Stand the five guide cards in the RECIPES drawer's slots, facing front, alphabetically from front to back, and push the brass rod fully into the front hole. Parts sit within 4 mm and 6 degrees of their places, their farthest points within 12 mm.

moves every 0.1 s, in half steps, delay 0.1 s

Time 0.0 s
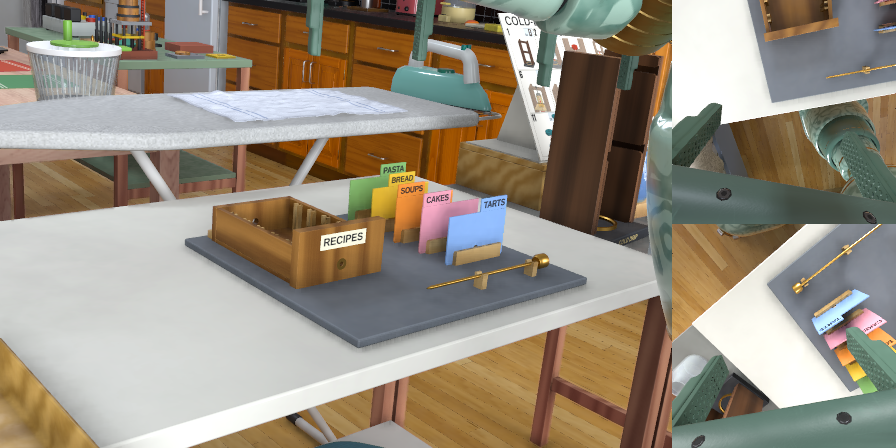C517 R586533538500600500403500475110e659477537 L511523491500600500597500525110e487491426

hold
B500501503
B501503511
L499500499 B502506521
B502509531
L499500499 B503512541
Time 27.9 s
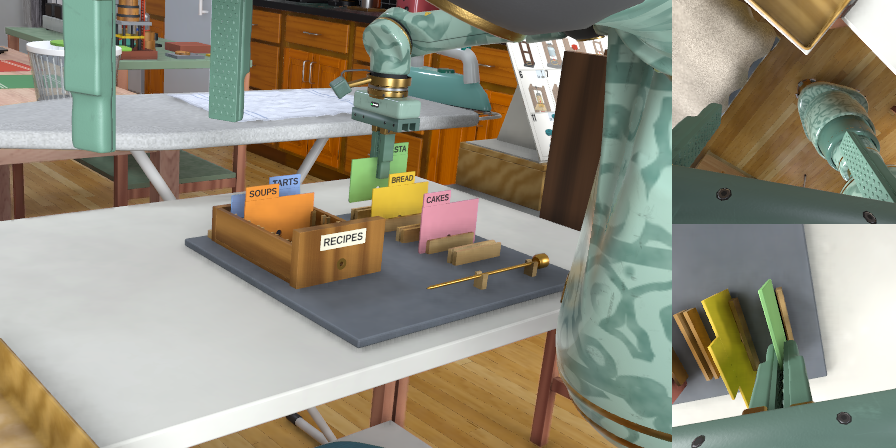C517 R524578585500600500438500578003e590506559 L478523369500600500544500590110e512491309

R472426452501500496500
R460446432
R453472423501500496500
R449490417502500494500
R448498415502500494500
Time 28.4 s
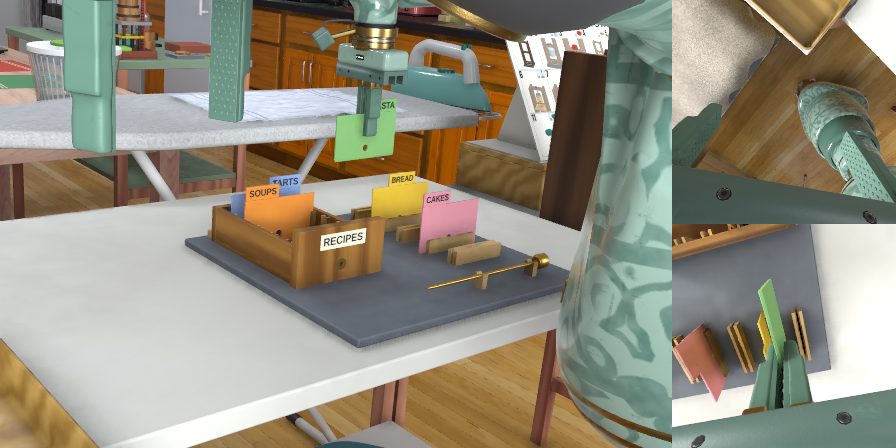C517 R516561571502600501438500578003e586498558 L478523369500600500544500590110e512491309

R448500415501500496500
R448500415501500496500
R450500415503500497500
R450504415503500497500
R450512420501500496500
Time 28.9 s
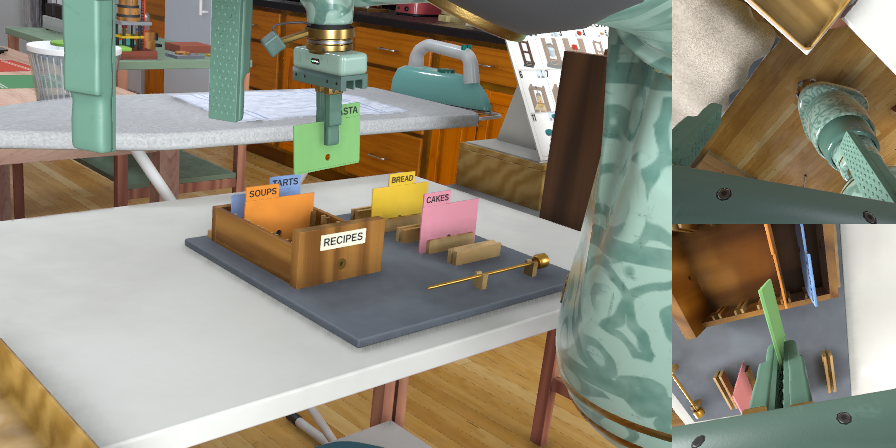C517 R501561547507600504438501578003e569498552 L478523369500600500544500590110e512491309

R462534440
R477554461
R490550483
R498532495
R502514501
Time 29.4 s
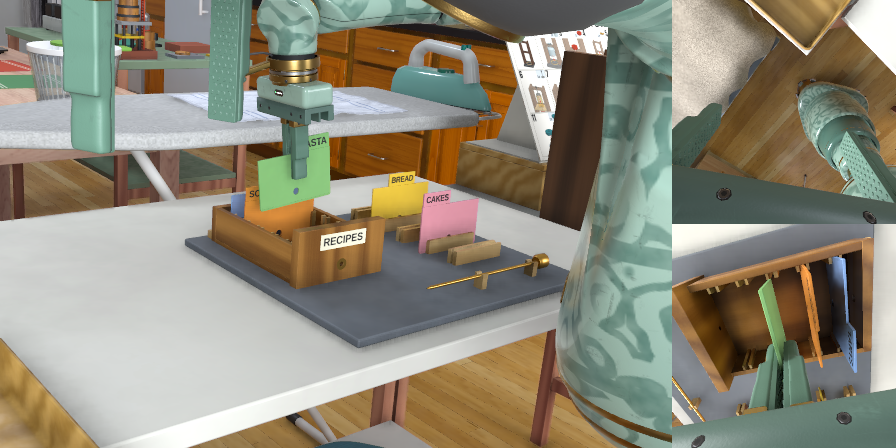C517 R492571533509600505438502578003e558504543 L477523369500600500544500590110e512491309

hold
hold
hold
R500508500502498501500
R500516500
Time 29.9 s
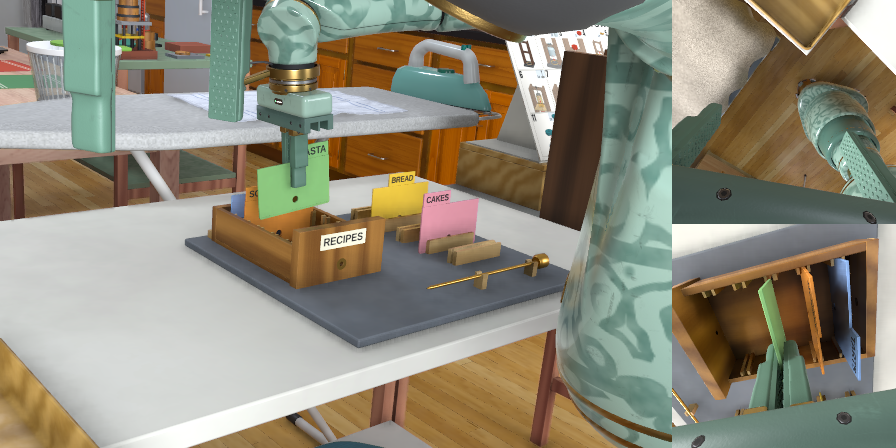C517 R492573533508600505438501578003e558505543 L477523369500600500544500590110e512491309

R499518497
R497514497
R498514499499500504500
R502518501495500507500
R504524501493500506500e516526509
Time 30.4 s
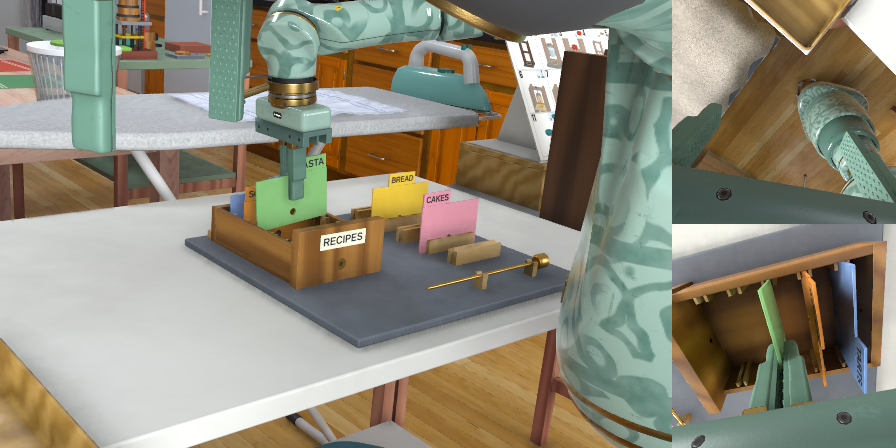C517 R492578533506600505437500578003e558507543 L478523369500600500544500590110e512491309

R504528501493500506500
R502534501495500507500
R502534501
R502526501
R500516500
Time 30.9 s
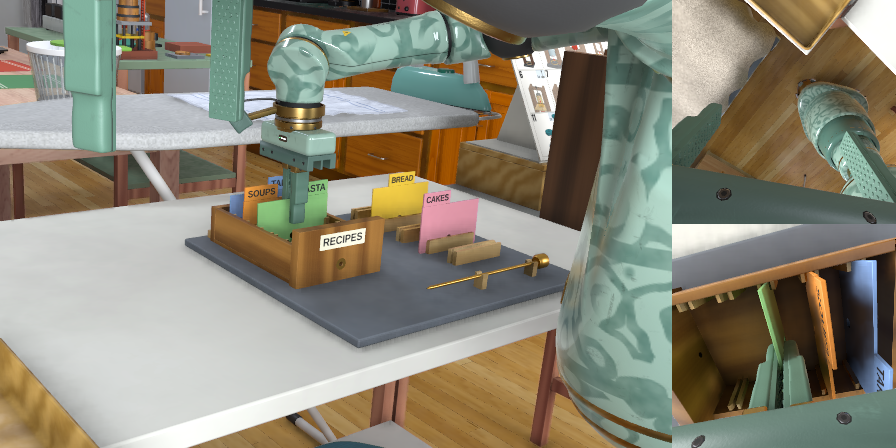C517 R492586533502600500437501578003e561514544 L478523369500600500544500590110e512491309

hold
R503502499500500500500
hold
hold
R500502500501500498510
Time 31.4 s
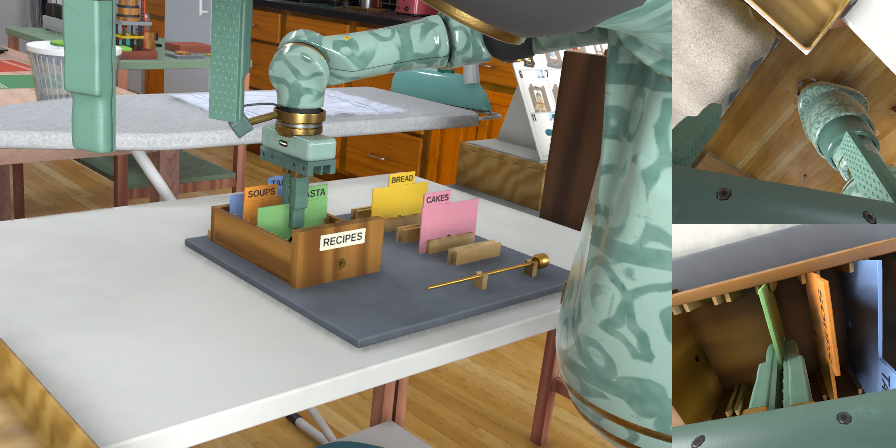C517 R492588533501600500437501578003e561515544 L478523369500600500544500590110e512491309

R500502500501500498508
hold
R502500501500500500500
R502496501
R503484499
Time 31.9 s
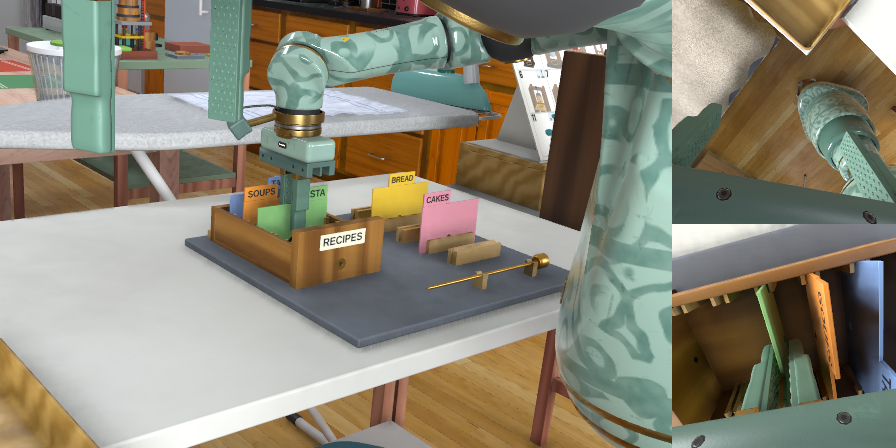C517 R492588533501600500437501578011e561515544 L477523369500600500544500590110e512491309

R501468498
R502442501
R511422504500500500517
R542430514
R574452525
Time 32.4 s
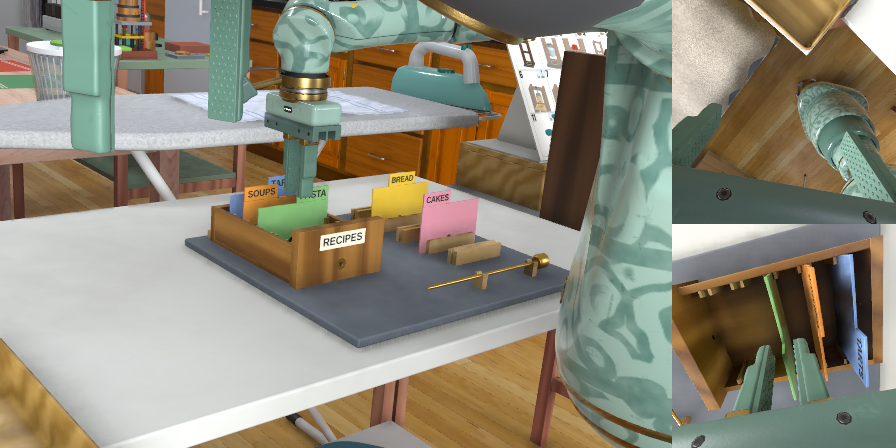C517 R494574534501600500437500578028e563509547 L477523369500600500544500590110e512491309

R593480532
R600500535
R604506535
R606508536
R606508536500500500500
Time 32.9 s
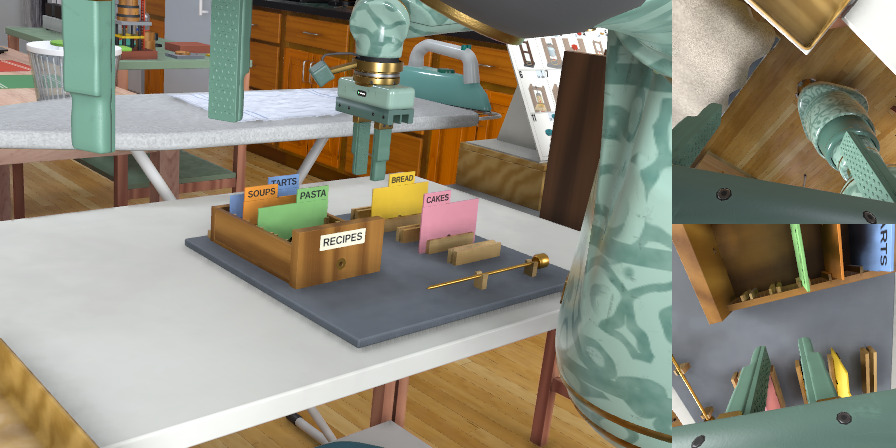C517 R520570543501600500437500578028e587504558 L477523369500600500544500590110e512491309

R604508535
R598508535
R589506531498502499500
R565504521
R540502514
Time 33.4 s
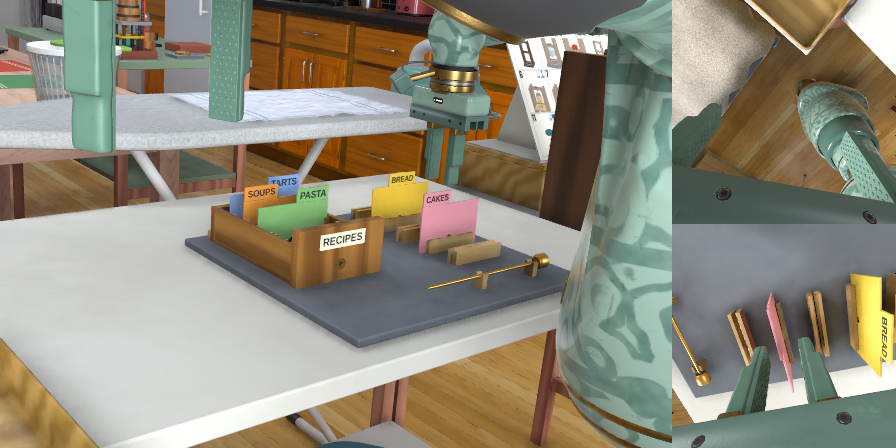C517 R546572552500600500438500578028e615503561 L478523369500600500544500590110e512491309

R517502505
hold
hold
hold
R502508501
R502518501500500500494
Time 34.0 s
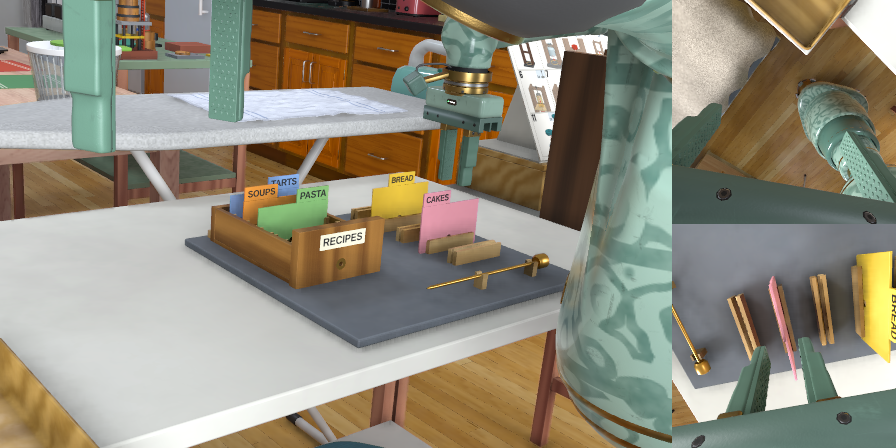C517 R549573553500600499438501578028e620502560 L478523369500600500544500590110e512491309

R502534501
R502548501
R502552501
R502548501
R502536501
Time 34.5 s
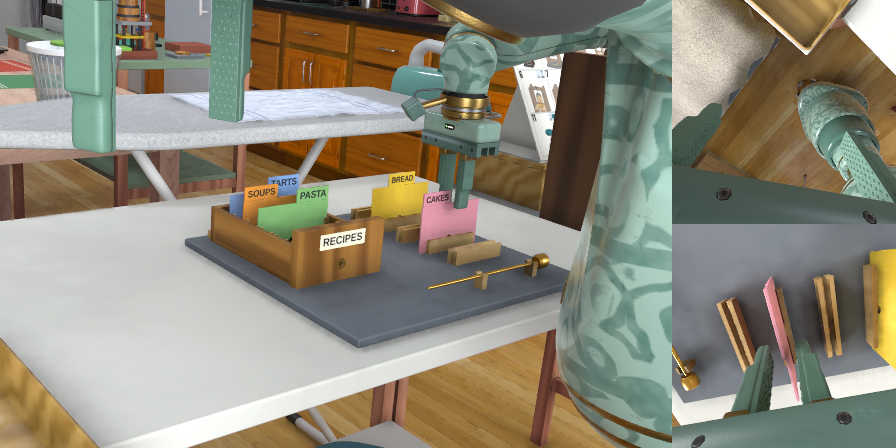C517 R550583553500600499438501578022e618505560 L478523369500600500544500590110e512491309

R500522500
R501510498
hold
R500500500
R500500500500500500478
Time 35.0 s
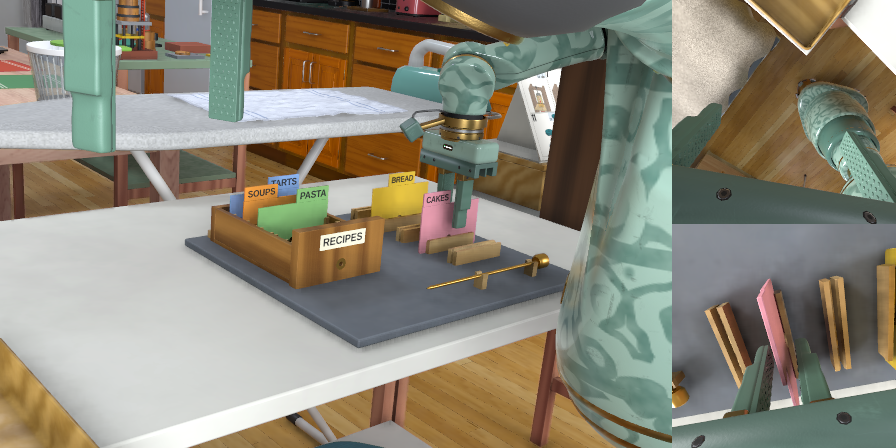C517 R550589553500600499438501578022e617507560 L478523369500600500544500590110e512491309

hold
hold
hold
R500496500
R500486500
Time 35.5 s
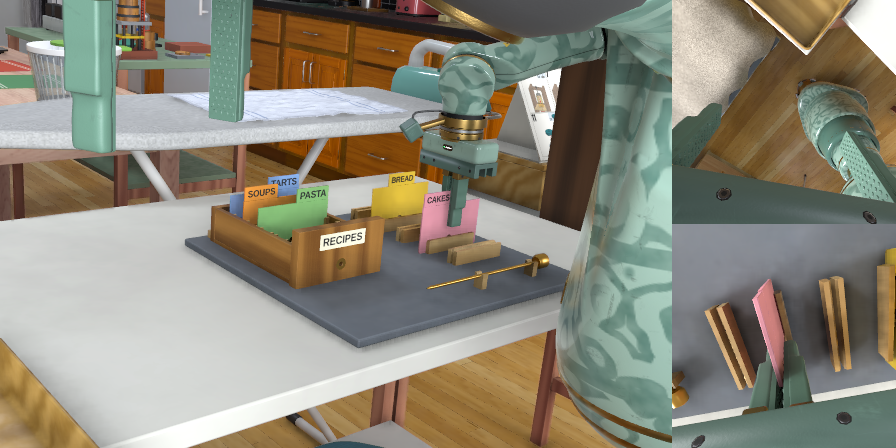C517 R550589553500600499438501578003e617507560 L478523369500600500544500590110e512491309

R500474500
R500452500
R501430498
R491414494
R477412487
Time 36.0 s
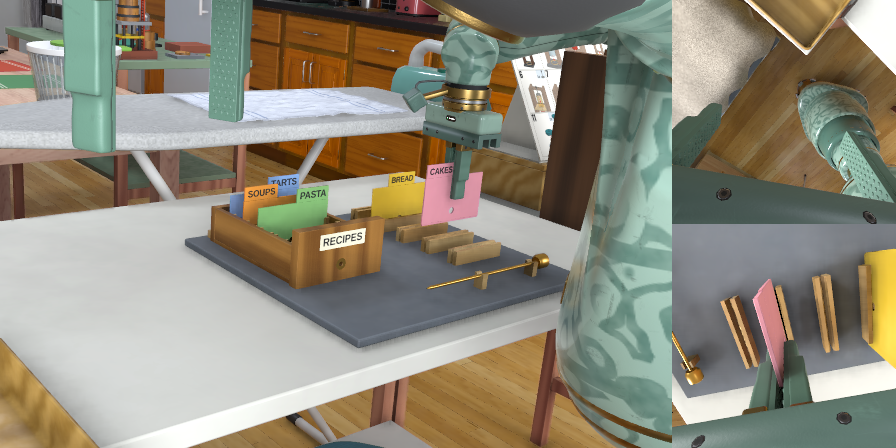C517 R550576553500600500438500578003e619504560 L478523369500600500544500590110e512491309

R454426475501498496500
R434448465
R419470459501500496500
R414488455504500495500
R413496455504500495500
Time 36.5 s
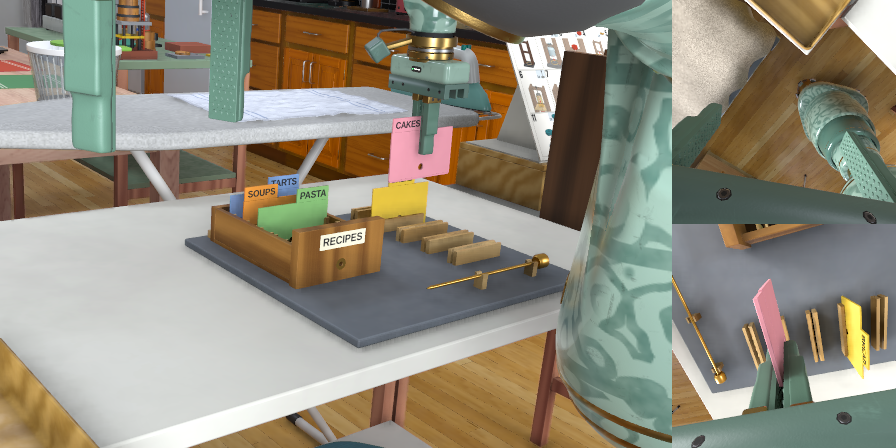C517 R533561545503600501437501578003e605501561 L478523369500600500544500590110e512491309

R413498455503500497500
R413500455503500499500
R414500457503500499500
R414504457503498497500
R417514459503498497500
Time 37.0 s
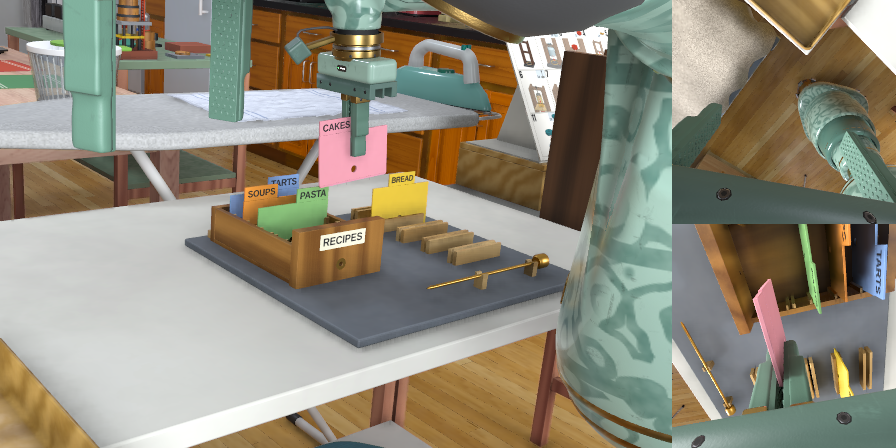C517 R509561532507600504437501578003e576502555 L478523369500600500544500590110e512491309

R439538469503500499500
R464556482
R483550493
R497532501
R502516501
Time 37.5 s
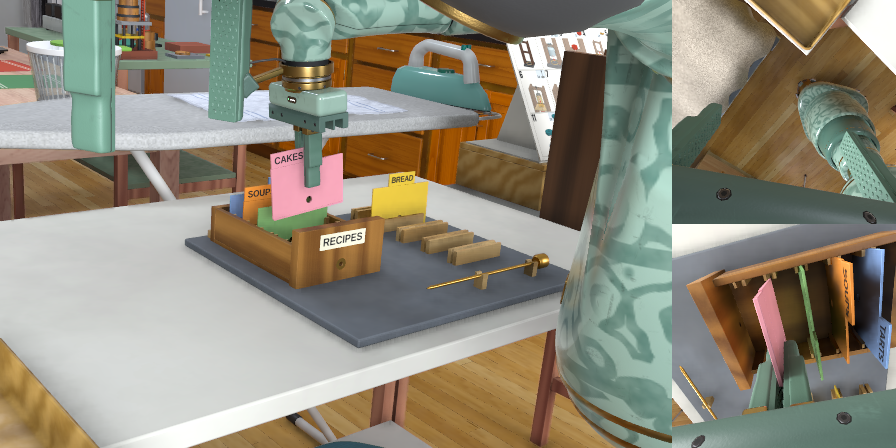C517 R497572526509599506437501578003e561507545 L477523369500600500544500590110e512491309

hold
hold
hold
R503508499
R503516499
R499516497
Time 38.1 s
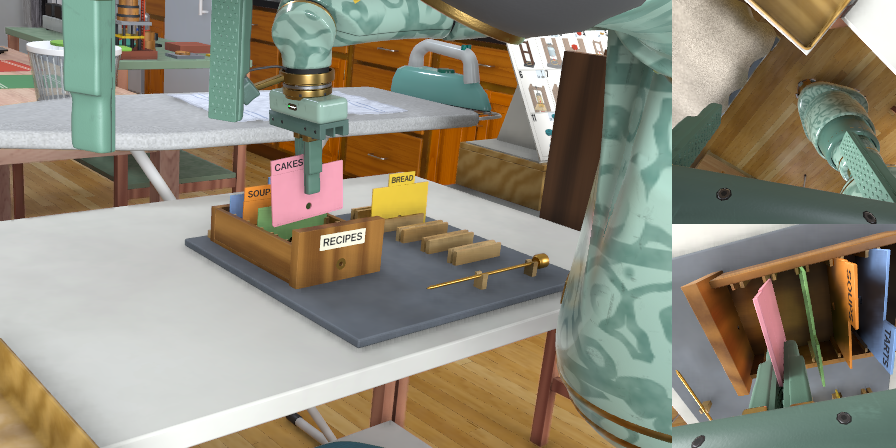C517 R497574526508600505437501578003e561508545 L478523369500600500544500590110e512491309

R497514497
R498514499499500502500
R502518501495500507500
R504524501494500509500
R504530501495500507500
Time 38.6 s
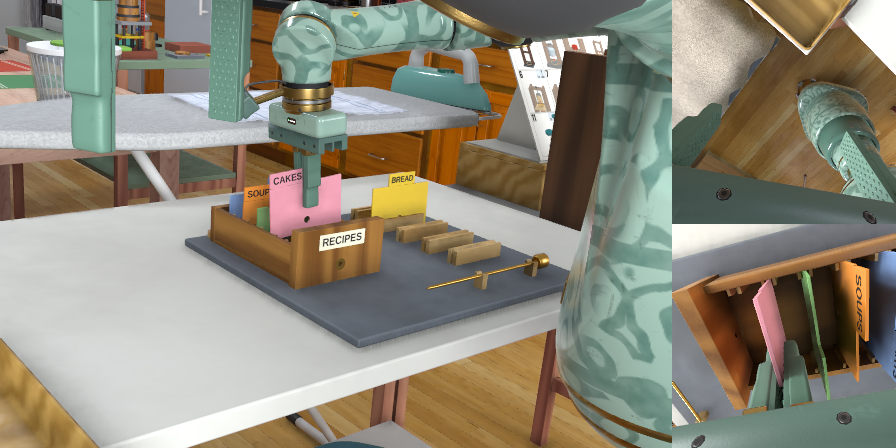C517 R497578526506600504437501578003e562511545 L478523369500600500544500590110e512491309

R504534501496500505500
R502536501496500505500
R502524501
R502512501
R500506500
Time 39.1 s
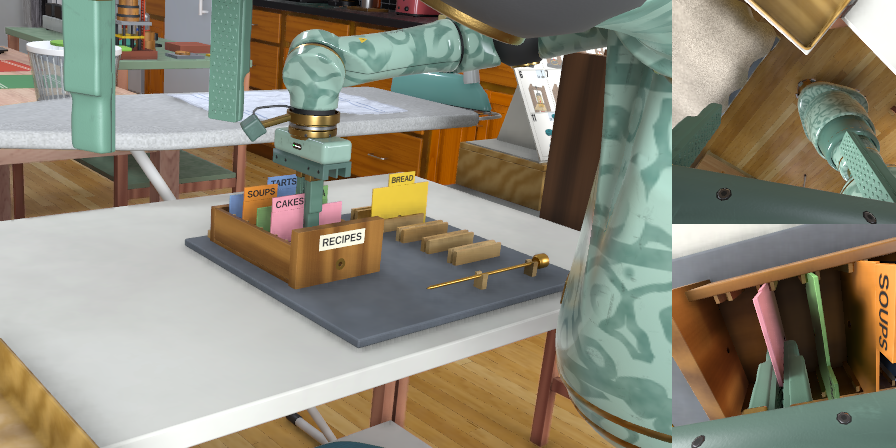C517 R497587526502600500437501578003e565517546 L478523369500600500544500590110e512491309

R500502500
hold
hold
R500502500501500498510
R500502500501500498508
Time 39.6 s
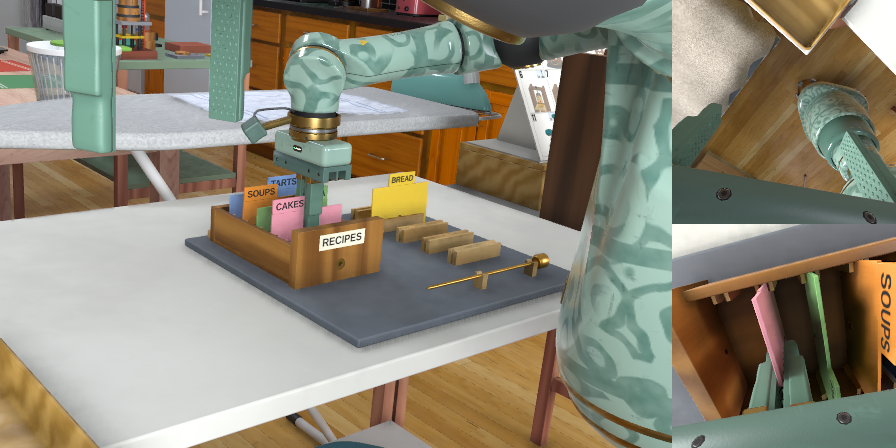C517 R497587526501600500437501578003e565517546 L478523369500600500544500590110e512491309

hold
hold
R503490499
R503478499
R502456501
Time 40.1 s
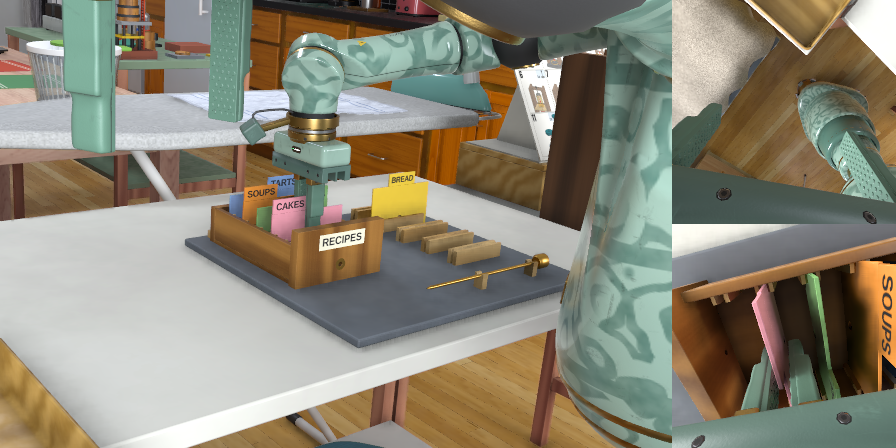C517 R497587526502600500437501578011e565517546 L478523369500600500544500590110e512491309

R503428503
R516422519500500500517
R537440547
R552466570
R560490582497500501500
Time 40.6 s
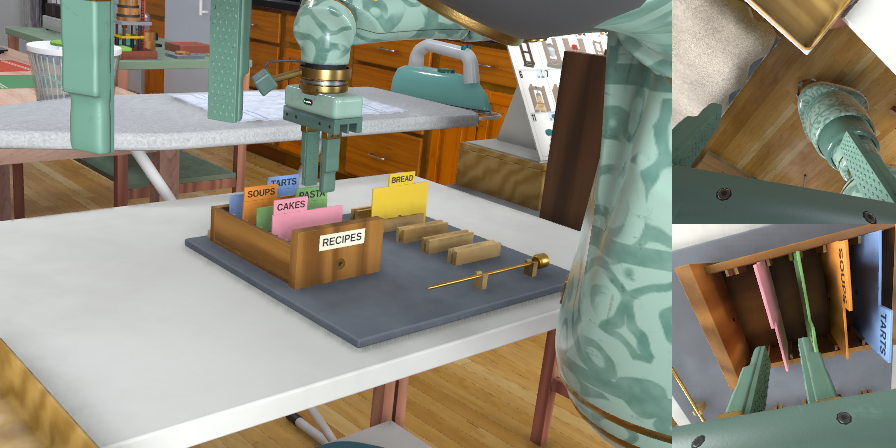C517 R501571531502600501437501578028e570508551 L477523369500600500544500590110e512491309

R565502586
R567504585
R566506584
R564506583
R564506583500502500500
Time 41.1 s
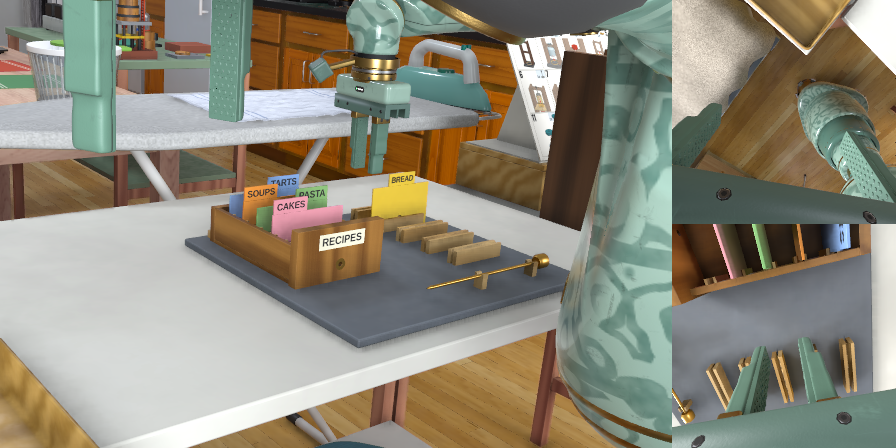C517 R519571555501600499437501578028e590505559 L478523369500600500544500590110e512491309

R559506579
R547504562
R531502540
R516500524
hold
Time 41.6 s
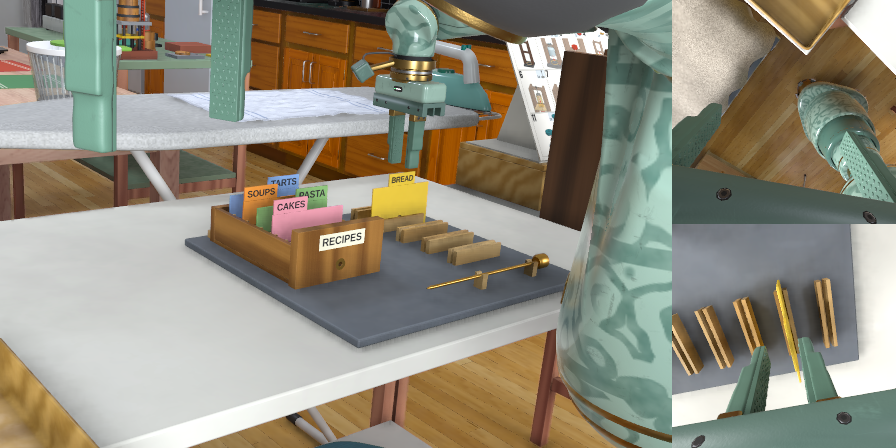C517 R533572573501600499438501578028e602504561 L478523369500600500544500590110e512491309

hold
hold
R501508498
R501520498499500502494
R500536500
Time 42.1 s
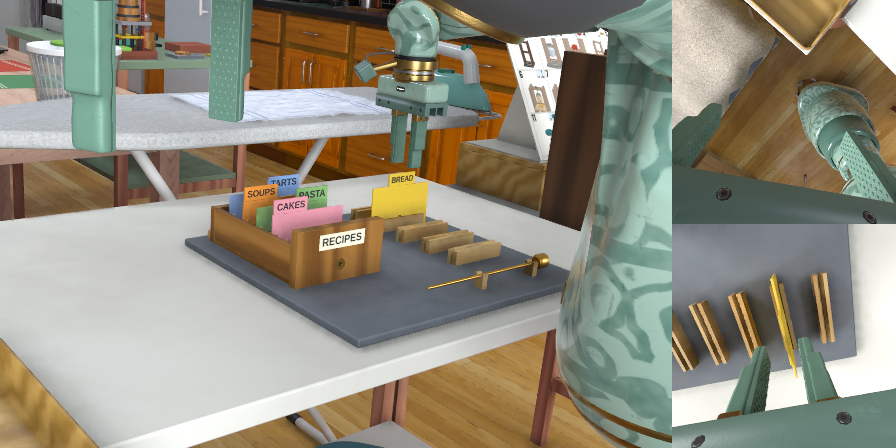C517 R533573574501600499438501578028e603505561 L478523369500600500544500590110e512491309

R500548500
R499554497502500501500
R498548499
R500536500
R502524501
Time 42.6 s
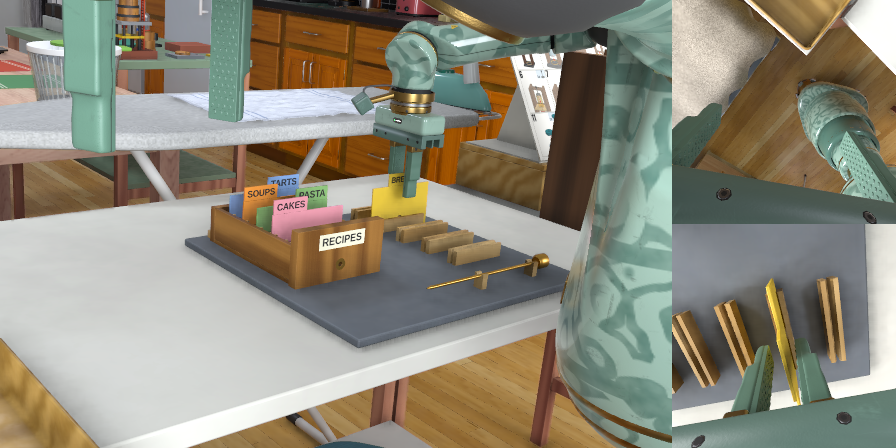C517 R533586574500600500438501578022e601510560 L477523369500600500544500590110e512491309

R502512501
hold
hold
R501498498500500500478
hold
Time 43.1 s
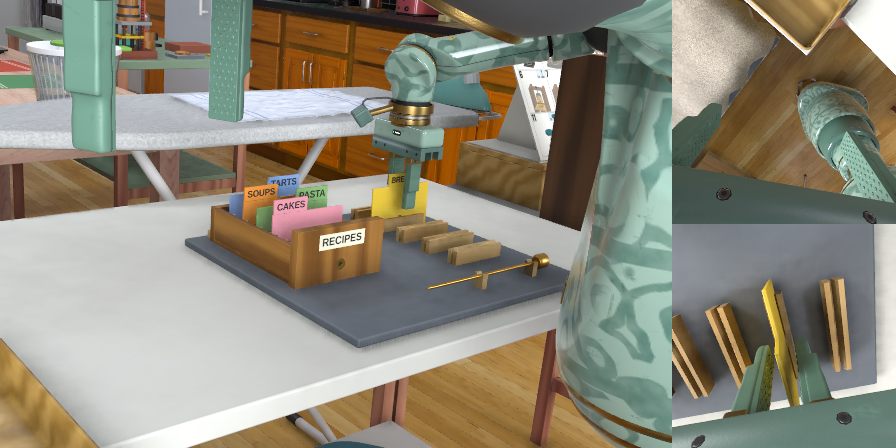C517 R533589574500600500438500578022e600511560 L478523369500600500544500590110e512491309

hold
hold
R500498500
R500488500
R500472500
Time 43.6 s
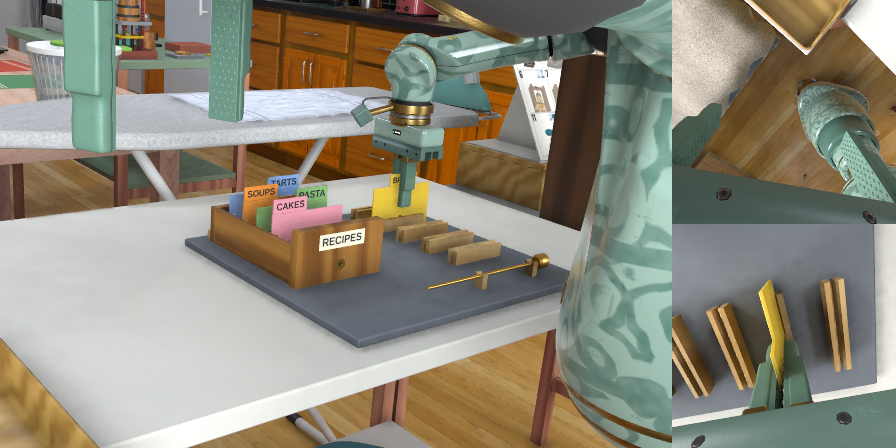C517 R533589574500600500438500578003e600511560 L478523369500600500544500590110e512491309

R500448500
R500426496
R495412485
R485410473
R472428450501500496500
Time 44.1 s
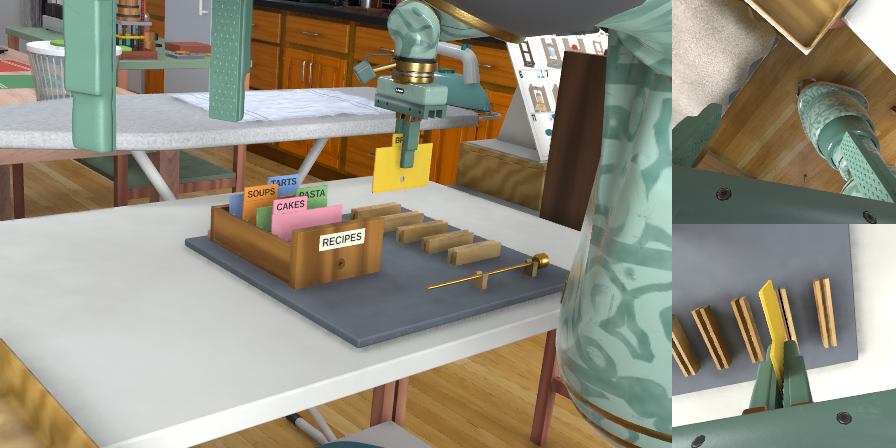C517 R532570572500600500438500578003e603505561 L478523369500600500544500590110e512491309

R462450429
R455474418502500494500
R452492414502500494500
R449498411501498496500
R451498412501498496500
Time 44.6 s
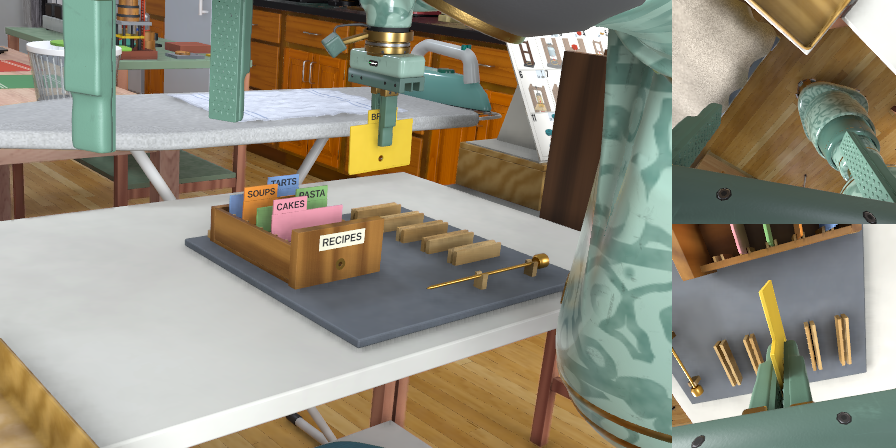C517 R520561552504600502438501578003e592501560 L478523369500600500544500590110e512491309

R451500412503500497500
R451500412503500497500
R451504412501500496500
R453512417501500496500
R466534435
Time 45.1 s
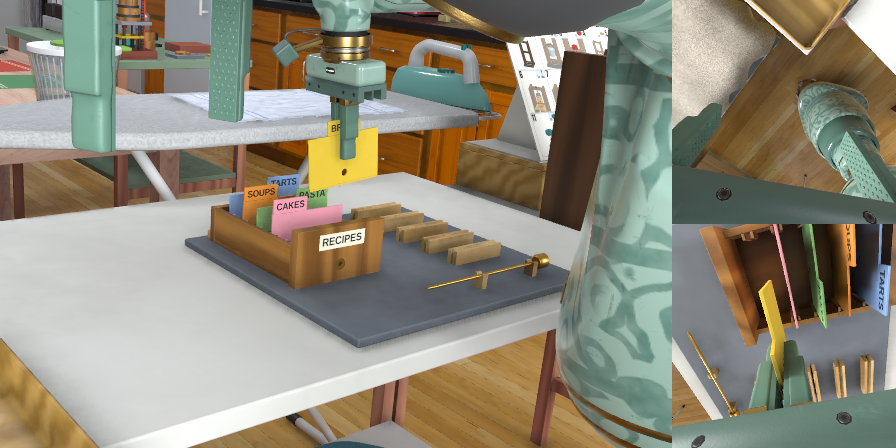C517 R507562527508600505437501578003e572502553 L478523369500600500544500590110e512491309

R478552459
R490550481
R498534495
R500516500
hold
